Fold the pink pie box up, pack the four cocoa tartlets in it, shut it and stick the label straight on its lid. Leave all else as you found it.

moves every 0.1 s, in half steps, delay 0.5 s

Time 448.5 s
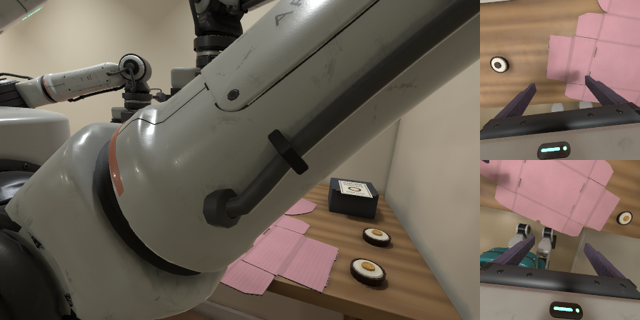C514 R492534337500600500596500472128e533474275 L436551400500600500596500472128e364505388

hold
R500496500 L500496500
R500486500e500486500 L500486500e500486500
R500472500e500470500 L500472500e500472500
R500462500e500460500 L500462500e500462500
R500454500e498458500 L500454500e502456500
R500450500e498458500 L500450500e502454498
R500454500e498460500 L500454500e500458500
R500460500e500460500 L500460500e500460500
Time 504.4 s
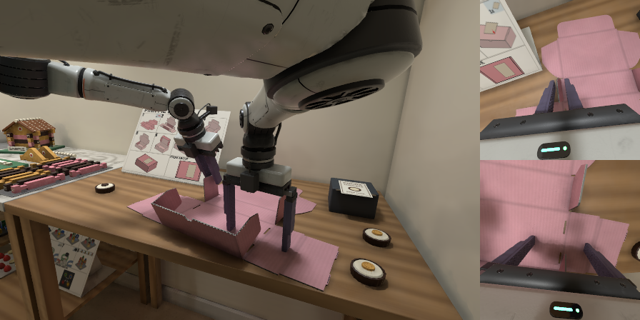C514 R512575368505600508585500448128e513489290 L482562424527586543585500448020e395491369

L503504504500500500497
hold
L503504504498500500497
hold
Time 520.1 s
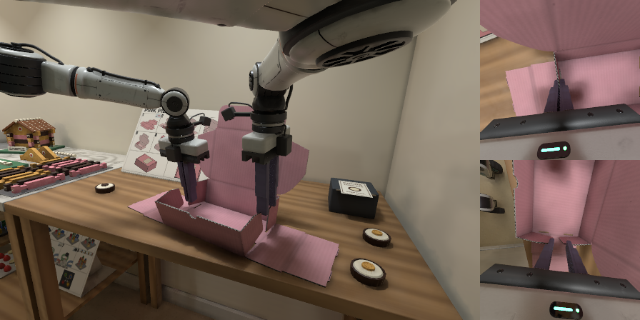C514 R516556369506599510551488585036e514483287 L468568401510598516586500449002e390491372

R512520520
R511520518
R509520515
R506518511
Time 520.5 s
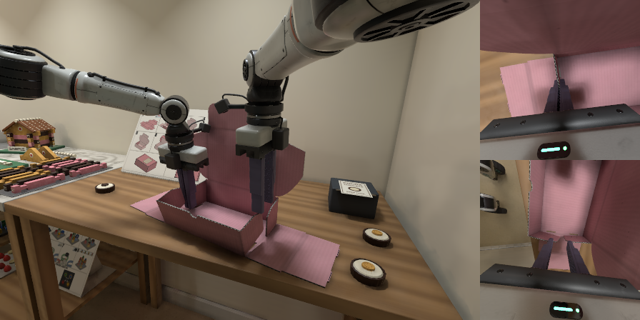C514 R514554364506599511551488585036e518480282 L468573401510598516586500449002e390492372

R506518509
hold
hold
R505516505
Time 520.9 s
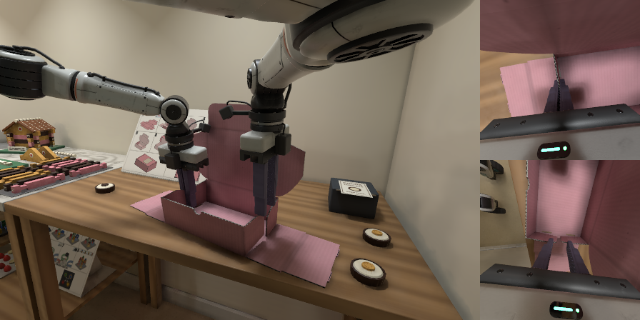C514 R516557367506599510551488585035e516482286 L468573401510598516586500448003e390492372

hold
hold
R505514503490500504500 L498512500498500502490
R502512502482502511500 L498512498498500502539
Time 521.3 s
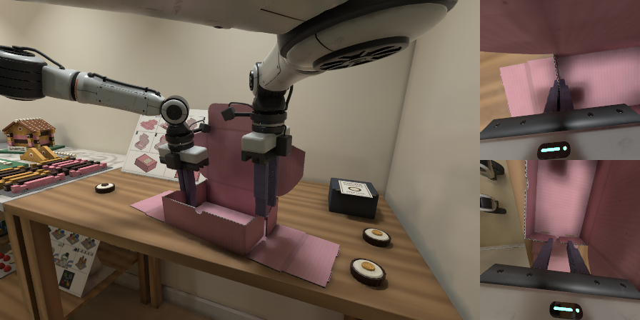C514 R516557368505599509551489585037e514483287 L468573401509598515586500448003e391492371

R500510502487502508500
R500508502
hold
hold
hold
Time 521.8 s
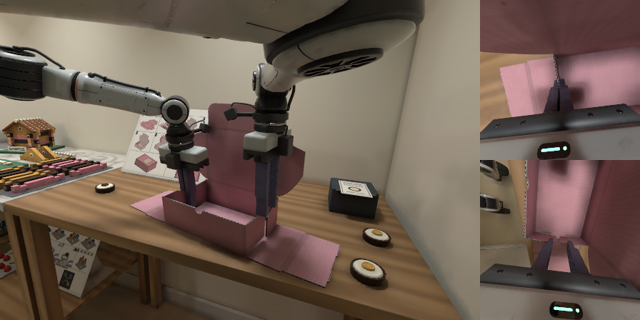C514 R516558368500600501552499585036e510485293 L468573401509598515586500448003e391492371

L500500502
hold
L500500500
L497498494494500503500
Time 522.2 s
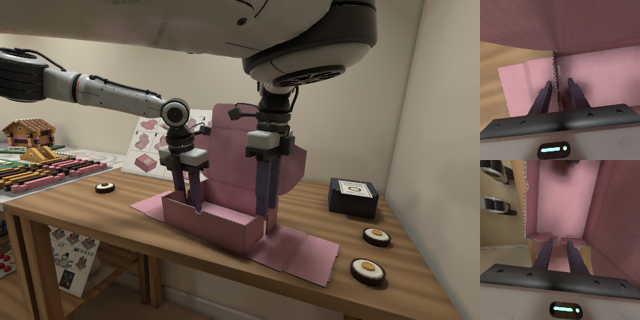C514 R516558368500600500552500585036e509486294 L468574401509599515586500448042e391493371

L494498489489502506500
L496506489491502506500
L497512492
R505510503506500497500
R505510507511500494500
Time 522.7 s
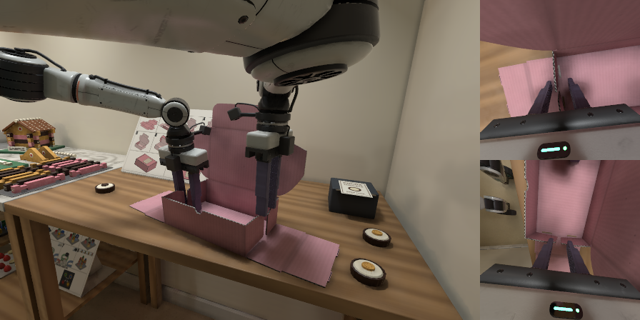C514 R516558368500600500552500585036e509485294 L468574401509599514586500448042e391493371

R503512504507500495500
R502512502e501496496 L500506500
hold
hold
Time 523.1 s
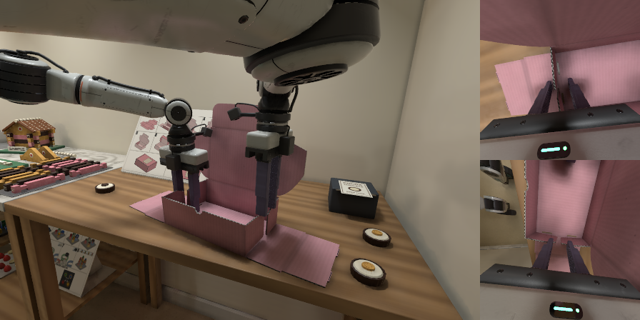C514 R516558368500600501552499585036e509485294 L467575398506599509585500448042e392494370

hold
R500510500498500502495
hold
hold
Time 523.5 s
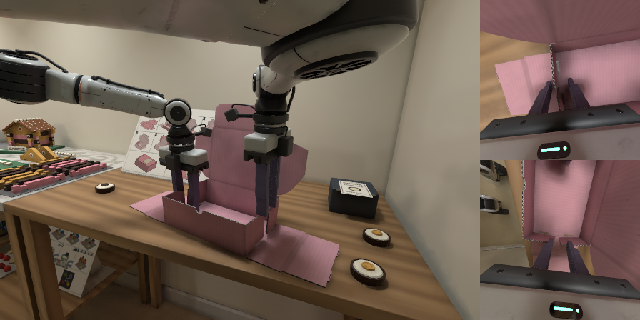C514 R517558369504600506552492585035e512484290 L466575398506599509585500448042e392494370

R502510500
hold
R500512500
hold
hold
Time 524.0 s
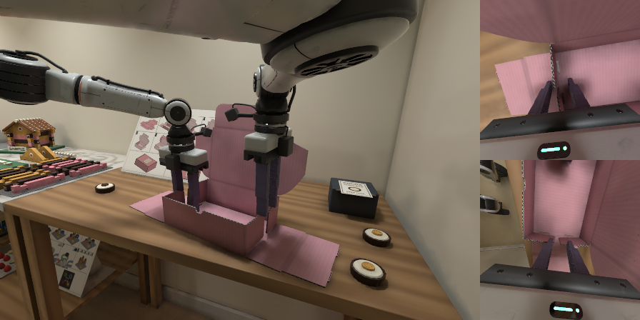C514 R517558369503600506552493585030e512484290 L466575398506599509585500448042e392494370

hold
hold
R502514500504500497496
R502514500509500494500
R502516500509500494500
R500514500507500495500
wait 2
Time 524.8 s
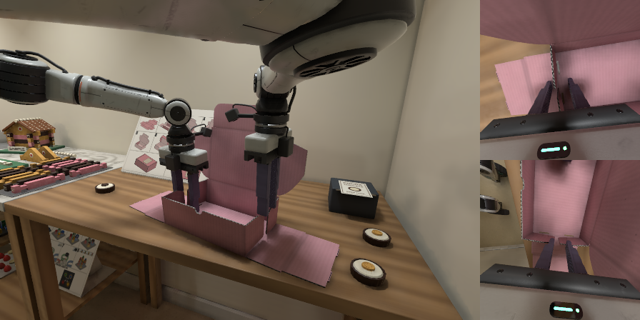C514 R517558369503600506552493585030e512484291 L466575398506599509585500448042e392494370

hold
L498504498
L497504496500498500460
L498504498500498500460
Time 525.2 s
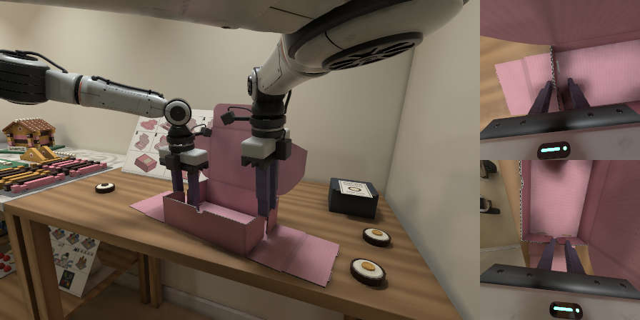C514 R517559370509599514552483584025e515483286 L466575398506599509585500448042e392494370

L500504500500500500460
hold
L500504500500500500470
hold
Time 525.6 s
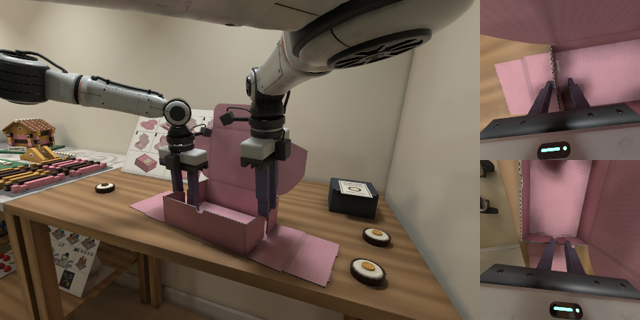C514 R517559370509599515552483584025e516483286 L466575398506599509585500448042e392494371

hold
hold
hold
hold
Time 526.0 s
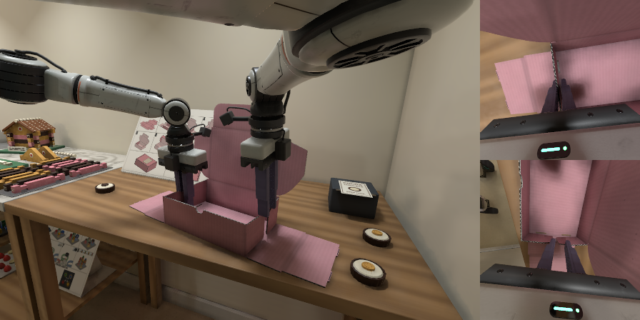C514 R517559370509599515552483584025e516483286 L466575398506599509586500448003e392494371

R500508498
R500484498
R502460498498502502500 L498504502
R511464492500514502497 L491504508
R524488484498530502496 L482504513
R530500483499536504500e505492491 L484510511
R530502483499536504500 L493516505
R530502483499536504497 L496524503
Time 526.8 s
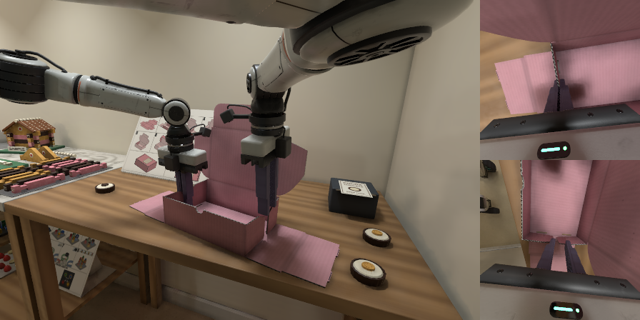C514 R517556370508599514552484584026e516482286 L466575398506599509585500448002e391494371

R530504483499536504495 L496530503
R530504483499536504500
R532504482497536505500
R530504485497536505500
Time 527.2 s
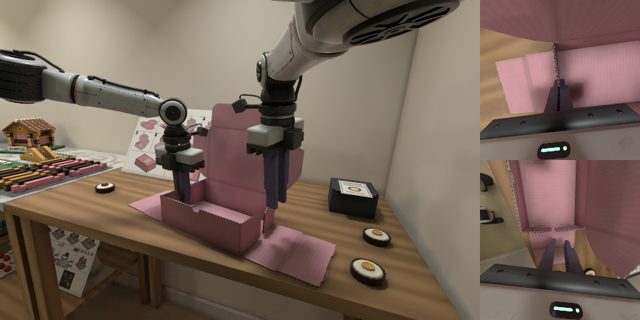C514 R523553366509599511572486568022e517480283 L464575399506599509586499448002e389494372

R528506487499536504495
R530510485499536504500
R530512485499536504500e503498493
R528514485499536504500
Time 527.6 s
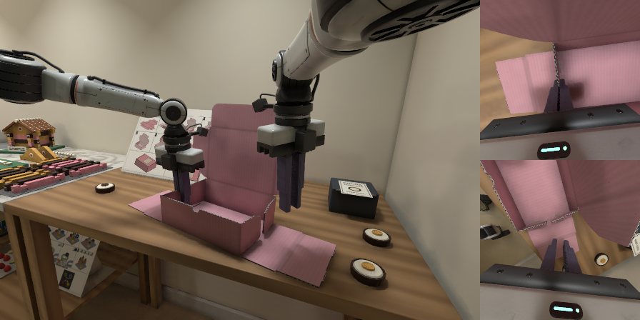C514 R529553362508599509587488548017e518480282 L464575399506599509586499448002e390494372

R528514485499536504497
R528518483499536504500
R526518485499536504500
R526518485497536505500
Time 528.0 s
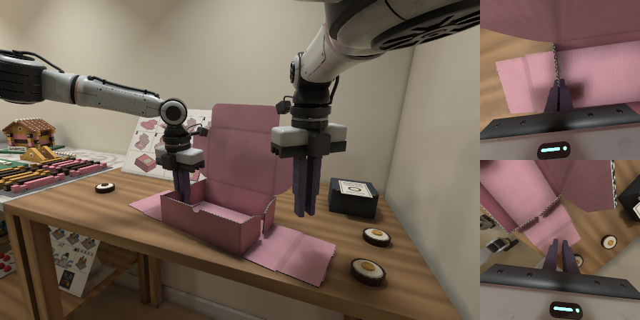C514 R535554357507600506597492522012e519481280 L464575399506599509586500448002e390494372

R526518485497536505492
R526518485498536502500
R526518485498536502500
R528518485499536504500
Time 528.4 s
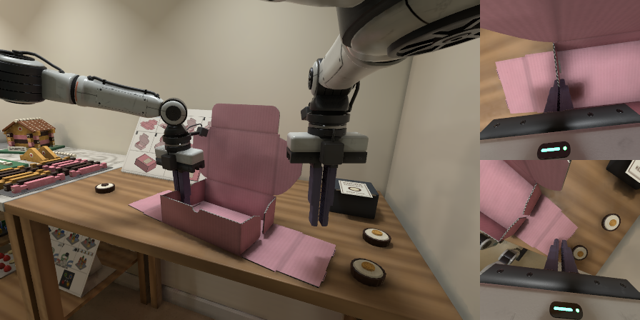C514 R541557353505600504600495494008e520482279 L464575399506599509586500448002e390494372

R524518488499534504500
R515512493498520502500
hold
R503502504500500500500
